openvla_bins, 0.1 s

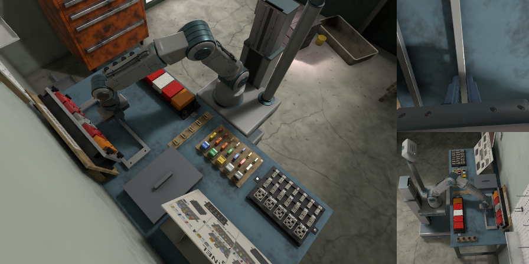R -332 -48 965, -4 46 89, 70 -62 35, 12. Base. Camera 873, 5 -47 -88

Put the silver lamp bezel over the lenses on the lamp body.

131 122 123 128 128 128 1 128 128 128
